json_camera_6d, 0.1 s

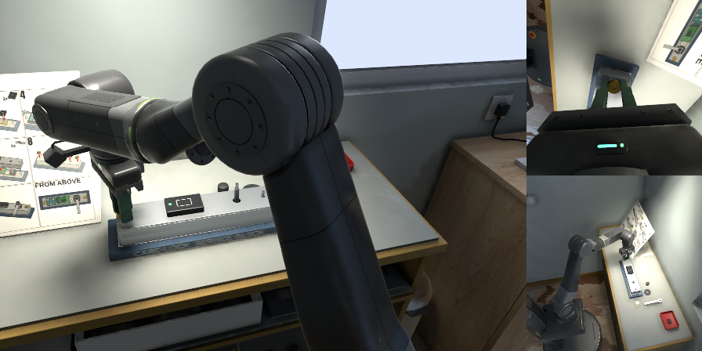R -258 64 747, -7 81 58, -63 -49 61, 22. Base. Camera 587, 7 -81 -58
{"arm": {"position": [-0.258, 0.064, 0.747], "rotation": [-0.777, 0.317, -0.544, -0.626, -0.486, 0.610], "gripper": 0.022}, "base": [0.000, 0.000, 0.000]}

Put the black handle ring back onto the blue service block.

{"arm": {"position": [-0.257, 0.064, 0.747], "rotation": [-0.983, 0.043, -0.180, -0.172, -0.578, 0.798], "gripper": 0.000}, "base": [0.000, 0.000, 0.000]}
